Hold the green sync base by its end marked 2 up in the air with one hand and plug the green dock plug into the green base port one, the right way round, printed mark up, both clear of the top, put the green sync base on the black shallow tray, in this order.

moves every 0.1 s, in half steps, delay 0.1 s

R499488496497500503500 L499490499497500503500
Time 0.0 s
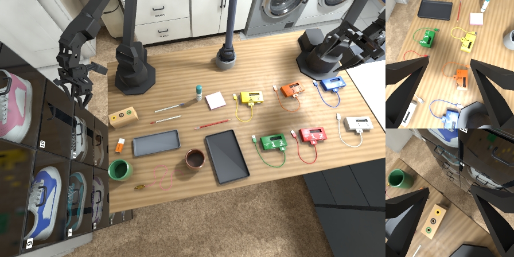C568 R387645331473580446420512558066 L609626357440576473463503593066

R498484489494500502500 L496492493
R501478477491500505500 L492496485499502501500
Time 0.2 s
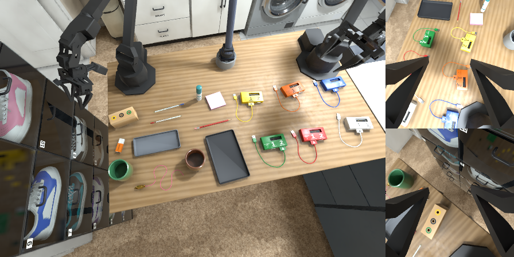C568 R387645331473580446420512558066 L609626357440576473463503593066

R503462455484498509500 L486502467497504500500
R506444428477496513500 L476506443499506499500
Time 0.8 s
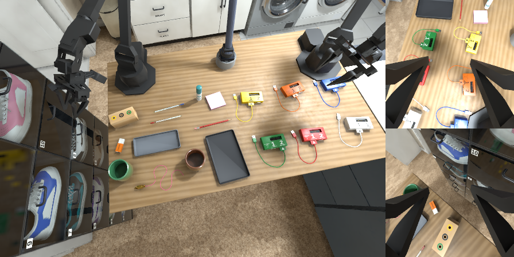C568 R389636314468566432418516555066 L604633343441578479468502595066

R543394371454482514500 L464552387497510497500
R549392371453478510500 L468562389499508499500
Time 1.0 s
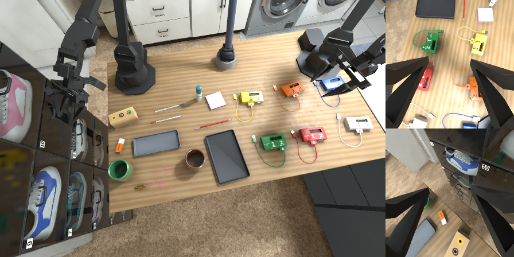C568 R392629304469557424415519550066 L601638335442579481472502596066

R558392376453474507500 L474570392499508499500
R570392379453472501500 L480574400499506499500
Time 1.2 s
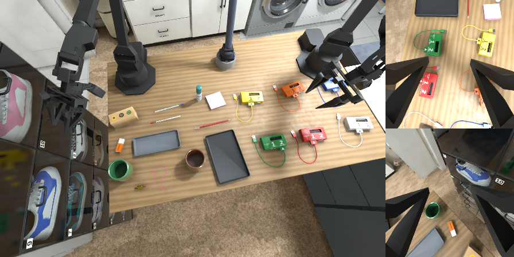C568 R396622295472548416412523542066 L599645327442580484475501597066

R584396390456468499500 L483576405499506499500
R597402401456466496500 L484578413497506497500
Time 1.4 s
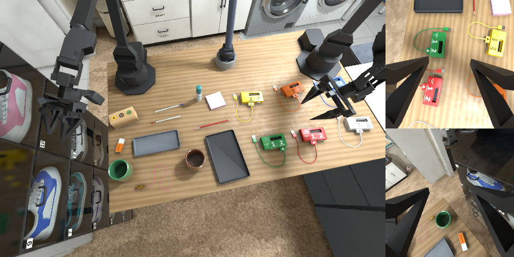C568 R402616286479538410409527532066 L597652320443581486477500597066

R607408413459466493500 L483576421497506497500
R618412422462464491500 L483576430497506497500
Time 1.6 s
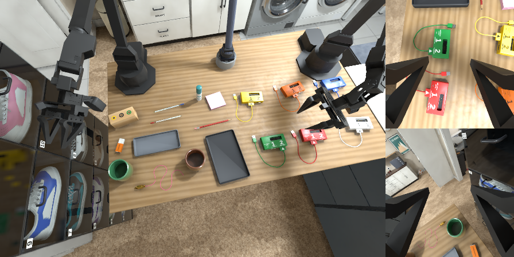C568 R410611279488529405408532521066 L596660315444582488479500598066

R611420436466466492500 L485560441
R596430452472470493500 L489540454496502501500
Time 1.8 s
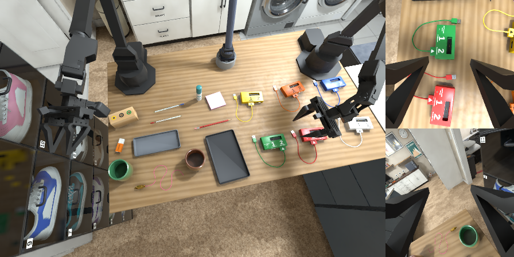C568 R419606273498522402407535510066 L595667311445583490481499598066

R577440466478476493500 L491520465
R564446475482480495500 L493510471496500501500
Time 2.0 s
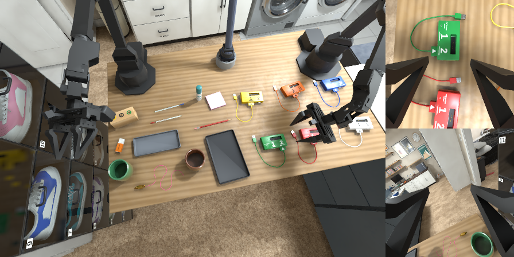C568 R425603270505517402407538502066 L594671309445583490481499598066

R556450479485482495500 L494500476
R551454485486484496500
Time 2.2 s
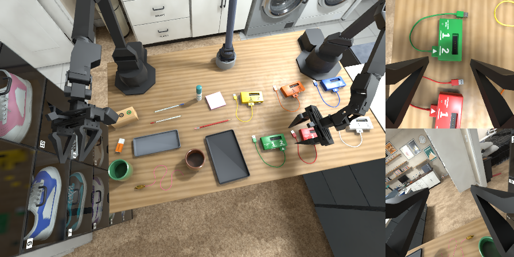C568 R429602269509514401408539497066 L594673308445583491481499598066

R538458488 L497486481494500502500
R524464494
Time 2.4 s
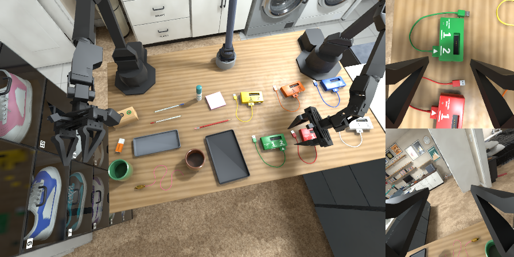C568 R432600268512512402409540494066 L594673307445583491481499598066

R514470498492494499500
L498482486494500502500
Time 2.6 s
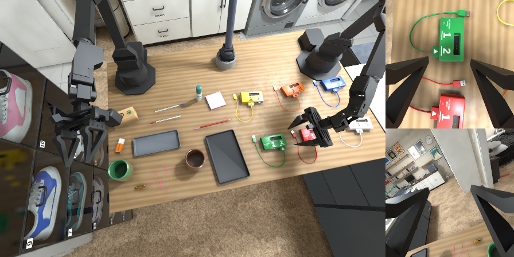C568 R433600268513512402409540492066 L594673307445583491481499598066

hold
hold
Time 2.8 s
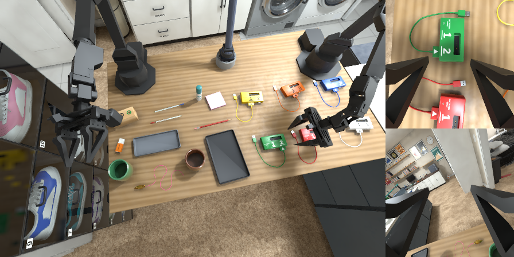C568 R434599268514511402409540491066 L594673307445583491482499598066

L499492490496498504500
R501476499 L499504493497498505500
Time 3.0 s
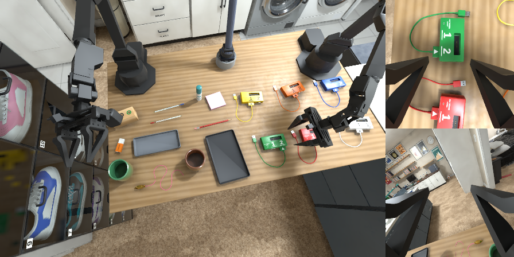C568 R434599268515511402409540491066 L594673307445583491482499598066

L501522499499496508500
L504540507502494509500
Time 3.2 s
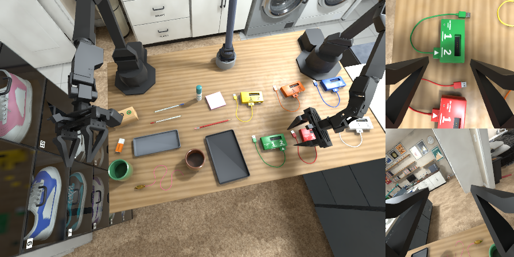C568 R434600268515511402409540491066 L593675307444582490482499598066

L504546507502494509500
L500542503501496507500
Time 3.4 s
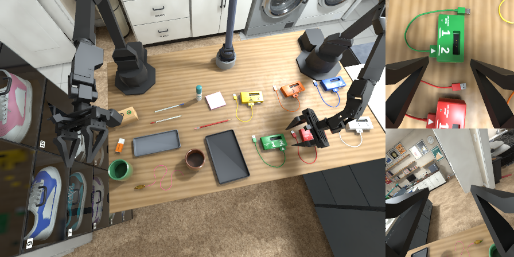C568 R434600268515511402409540491066 L594679308442581491481497598066

L494532500
L492522497
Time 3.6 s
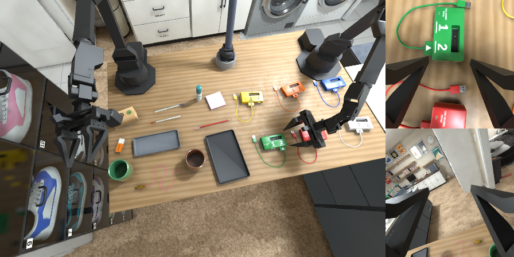C568 R434600268515511402409540491066 L593682308441580491480497598066

L490510495
L488500492
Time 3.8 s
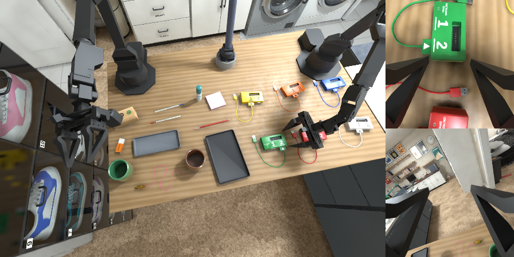C568 R434600267515511402409540491066 L593684308441580491479496598066

L485494492497500503500
L482490489
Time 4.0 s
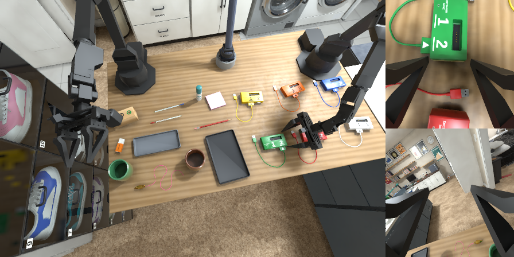C568 R434600267515511402409540491066 L593685308441580491479496598066

hold
hold
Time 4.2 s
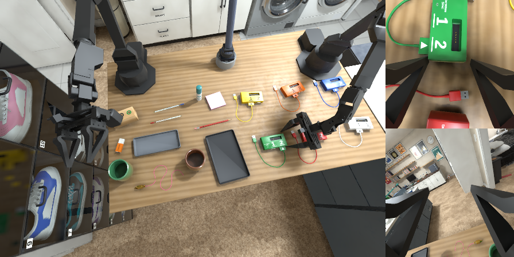C568 R434600267515511402409540491066 L592686308441580491479495598066

L488484487494500502500
hold
hold
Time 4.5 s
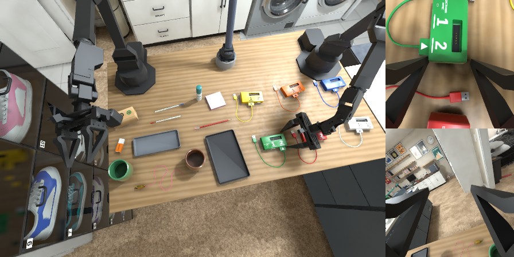C568 R434600267515511402409540491066 L592686308441580491479496598066

hold
R511472498493496498500
R524470497492492497500 L489482491494500502460
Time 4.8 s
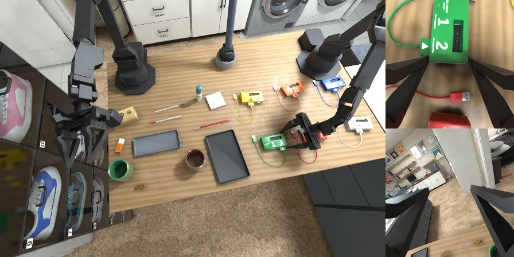C568 R434600267515511402409540491066 L592686308441580491479496598066

R551462495489484494500 L489482491494500502460
R578456492486476491500 L489482491494502502460
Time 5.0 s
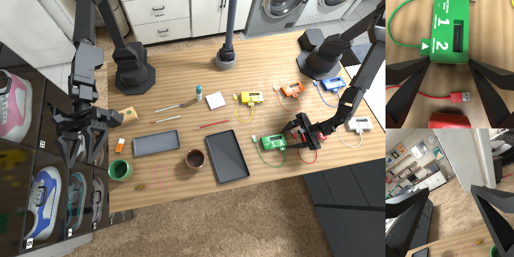C568 R436599267517511402409541489066 L592686307441580490478496598055

R605452492485466489500 L488482492497502503460
R621452494484460488500 L488480492497502503490
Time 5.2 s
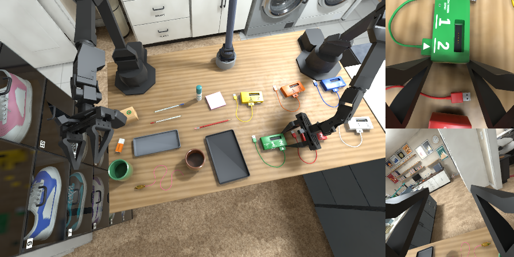C568 R443598266525508403412543481066 L592686308441580490479496598054

R628454496484456488500 L489470491497502503490
R632458501487454488500 L489456491494500502490
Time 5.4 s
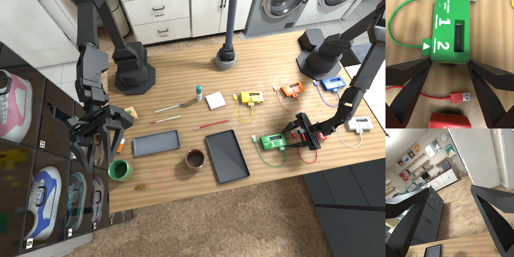C568 R452596266536504407416546470066 L592686308441580491479495598054

R633460505489454488500 L489432488
R633464511492454488500 L487404488491502502500
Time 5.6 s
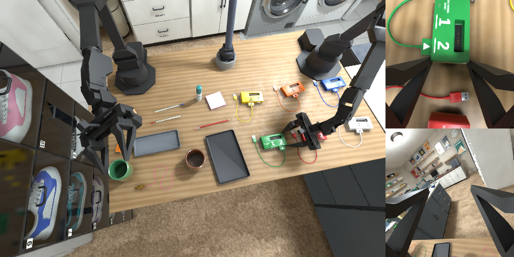C568 R462595265547501412422548460066 L592685308441581492478494597054

R631470518494452490500 L473376484486506505500
R628476523496452490500 L457364485478510506500
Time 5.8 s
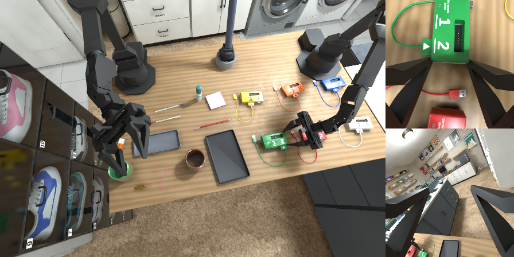C568 R472595266557500418429550450066 L592679308441581492479494598054

R623482530498452491500 L433362485468516507500
R621486537501452492500 L413364486461522508500
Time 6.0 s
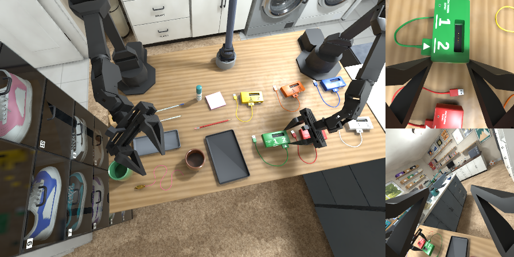C568 R482595268567499426437553442066 L588672307441580490482499598054

R615490542505452493500 L400364490455526510500
R611492546506452495500 L394364492453528510500
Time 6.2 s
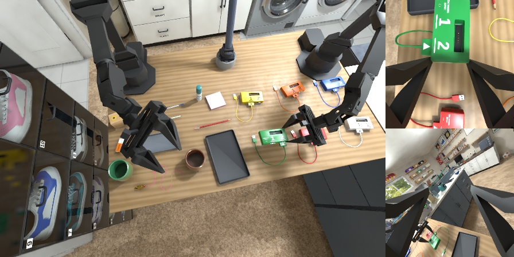C568 R491597271576500435446555436066 L581665307439578488489507599054

R605498549509454498500 L393364494450530510500
R603502550510454499500 L391364492448530511500
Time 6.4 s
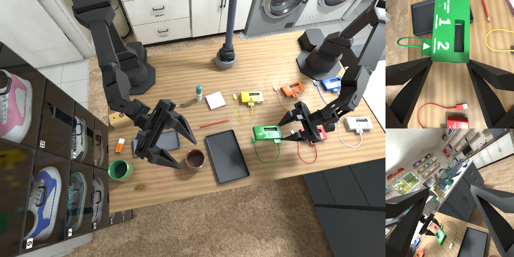C568 R499598274584501445455558432066 L574658307437576485497517598054

R599504554511454501500 L390362491448530511500
R593506557513456502500 L390360491450530513500
